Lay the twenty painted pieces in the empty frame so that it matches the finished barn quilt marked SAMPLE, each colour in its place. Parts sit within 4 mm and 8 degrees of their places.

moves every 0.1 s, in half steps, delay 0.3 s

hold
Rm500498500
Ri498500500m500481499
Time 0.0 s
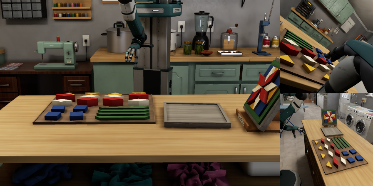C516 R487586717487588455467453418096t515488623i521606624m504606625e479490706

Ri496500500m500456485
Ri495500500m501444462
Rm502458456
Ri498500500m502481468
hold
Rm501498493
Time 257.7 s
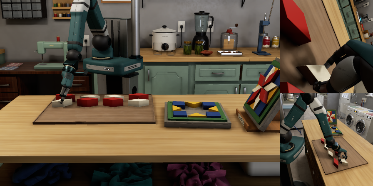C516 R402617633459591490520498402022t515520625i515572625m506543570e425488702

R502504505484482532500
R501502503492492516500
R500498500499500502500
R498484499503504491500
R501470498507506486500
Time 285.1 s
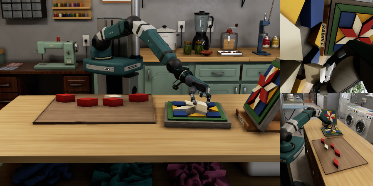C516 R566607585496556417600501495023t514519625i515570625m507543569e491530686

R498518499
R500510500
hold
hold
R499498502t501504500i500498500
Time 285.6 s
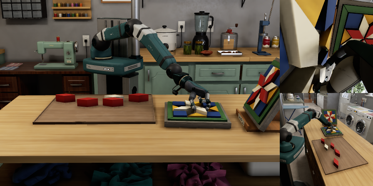C516 R566613584495556417600501495023t514519625i515570625m507543569e491534685

hold
Rt501503500
R498500499t500501500i500499500
R498502499t499498500i500500499
R500500500t499496500i500502500
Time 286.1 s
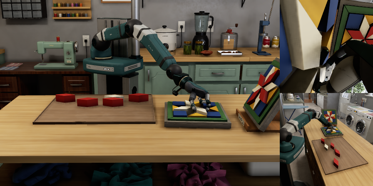C516 R566613585496556417600501495023t515519625i515571626m507543569e491534685

R500496500t499494500i500505500
R500490500t500494499i500508500m500500502
R500486500t501498500i500506500m500500503
R499480502m500500504
R499476502
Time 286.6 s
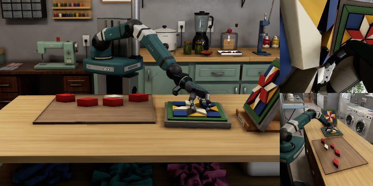C516 R566612585496556417600501495031t514514625i515576626m507543570e491533685

R498480499t500501500
R498486499
R500492500m500500501
R500496500
hold
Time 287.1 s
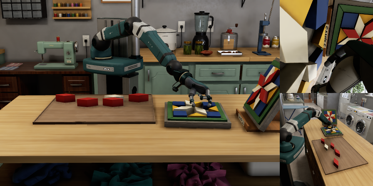C516 R566608585496556417600501495032t515514625i515579625m507543574e491530686

hold
R484498509505504498500
R464498523510508495500
R434496540516514491500
R411496553524520487500
R395494560529524485500
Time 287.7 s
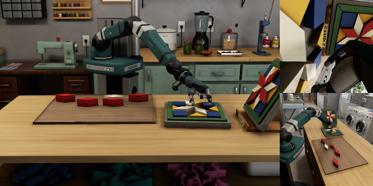C516 R563607586495558419600500493032t515514625i515579625m507543574e489526687

R388494563529528485500
R385496565531530486500
R383496564531532486500
R383498564529534485500
R381498563529536485500
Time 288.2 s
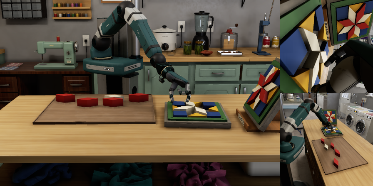C516 R538607602488576436596491472032t515514625i515579626m507543574e477504694

R381498563529538485500
R381498563527540484500
R379498563525542484500
R379498563525544484500
R381500563524546485500
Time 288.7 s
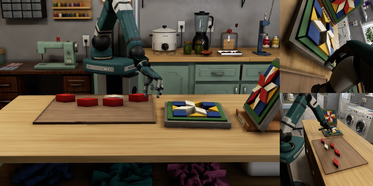C516 R510606619485590460582489444032t515514625i515579626m507543574e466492701

R381500563523546485500
R388502557520546486500
R401506549517544487500
R428508535514532492500
R452506521508520495500
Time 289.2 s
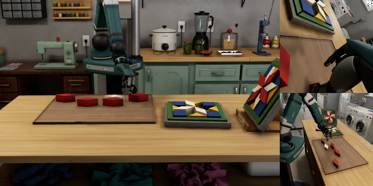C516 R477607639490599488547494412032t515514625i515579626m507543574e450480714

R473502509
R489502502502504501500
hold
hold
R501508509500498500500
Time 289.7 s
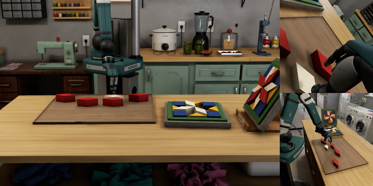C516 R464608646495600498527499404032t515514625i515579626m507543574e446479717

R506520519500496500500
R509532522500496500500
R508536520500496500500
R505530515
R502518505
